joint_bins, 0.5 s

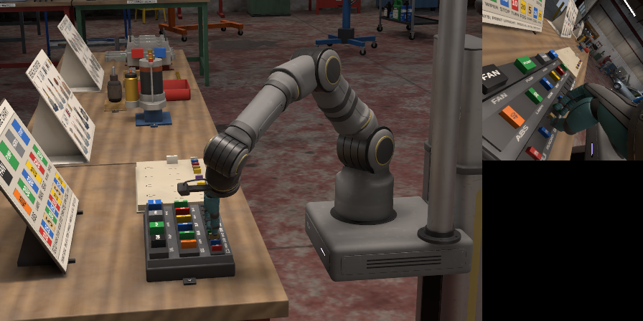R joints -36 35 10 82 -34 95 141, 417 203 54, 0 -7 -100, 2 -100 7, 14, tips 13 26 104, 20 53 105, 5 52 105. Torso joints 444. Base. Camera 534 1672 628, -11 -95 -29, -99 12 -1

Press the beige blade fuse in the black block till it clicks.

128 130 128 130 128 125 130 43 128 128 128 128 128 128 128 128 128 128 128 128 128
